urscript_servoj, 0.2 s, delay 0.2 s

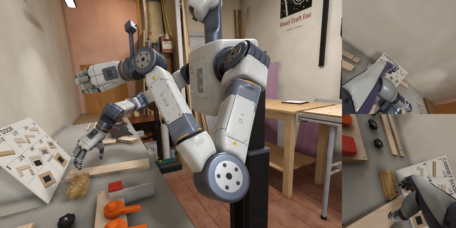R joints 62 28 -79 98 31 -68 30, 599 -57 90, 20 -27 -94, 79 61 0, 79, tips 15 0 124, 21 94 126, 4 94 125, -13 95 122, -27 93 107. L joints 32 26 -16 136 39 -67 110, 506 54 428, 26 -96 -4, -95 -26 15, 96, tips 15 12 123, 21 -106 124, 4 -106 125, -13 -107 122, -28 -104 102. Torso joints 784. Base. Camera 428 682 386, -24 -95 -18, -96 26 -8
servoj([1.0903, 0.4902, -1.3841, 1.7122, 0.5328, -1.1848, 0.5257]) # right
rq_move(46) # right
set_thumb([0.015, 0.000, 0.124]) # right
set_index([0.021, 0.094, 0.126]) # right
set_middle([0.004, 0.094, 0.125]) # right
set_ring([-0.013, 0.095, 0.122]) # right
set_little([-0.027, 0.093, 0.107]) # right
servoj([0.5666, 0.4511, -0.2801, 2.3780, 0.6891, -1.1628, 1.9125]) # left
rq_move(0) # left
set_thumb([0.015, 0.012, 0.123]) # left
set_index([0.021, -0.106, 0.124]) # left
set_middle([0.004, -0.106, 0.125]) # left
set_ring([-0.013, -0.107, 0.122]) # left
set_little([-0.028, -0.104, 0.102]) # left
set_torso([0.784])
set_base([0.000, 0.000, 0.0000])

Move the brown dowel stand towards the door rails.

servoj([1.0956, 0.2977, -1.3784, 1.5156, 0.4245, -1.3741, 0.7692]) # right
rq_move(44) # right
set_little([-0.027, 0.095, 0.107]) # right
servoj([0.5649, 0.4519, -0.2792, 2.3774, 0.6905, -1.1606, 1.9111]) # left
